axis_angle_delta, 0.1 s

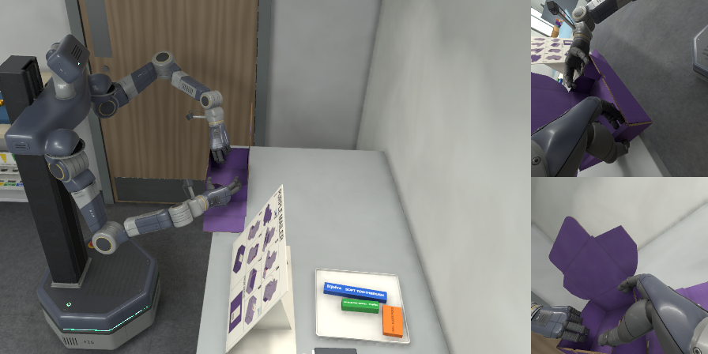R 584 -99 884, 7 99 -14, 99 -6 9, 86, tips 21 -3 125, 24 97 126, 9 98 125, -9 40 65, -22 39 59. L 565 110 846, 28 20 -94, -2 98 20, 26, tips 14 -27 124, 23 -69 125, 6 -67 124, -10 -42 60, -21 -40 55. Base. Camera 711 -1566 2001, 2 80 -60, 100 1 4

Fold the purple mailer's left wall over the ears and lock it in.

right position: 0.1 0.0 -0.6; rotation: 0.01 0.99 0.17 0.6; gripper: 8.5; thumb: -0.6 0.0 -0.1; index: 0.0 -0.1 0.0; middle: -0.3 -0.1 0.0; ring: 0.0 0.0 0.0; little: 0.0 0.0 0.0
left position: 0.0 0.0 -0.3; rotation: 0.83 0.55 -0.07 0.9; gripper: 0.8; thumb: 0.2 -1.6 -0.4; index: 0.0 0.6 -0.1; middle: 0.0 0.6 -0.2; ring: -0.1 0.0 0.0; little: 0.1 0.0 0.1
base: 0.0 0.0 0.0
